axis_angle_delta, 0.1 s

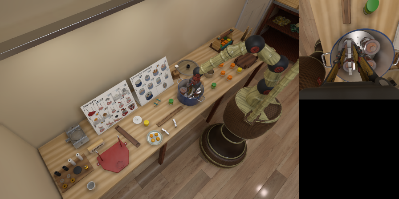R 467 276 120, 0 1 -100, 100 -7 0, 27. Base. Camera 13 1230 1435, 41 -40 -82, -69 -72 0

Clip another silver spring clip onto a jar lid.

position: 0.0 0.0 0.0; rotation: -0.11 0.99 -0.02 0.1; gripper: 2.7
base: 0.0 0.0 0.0
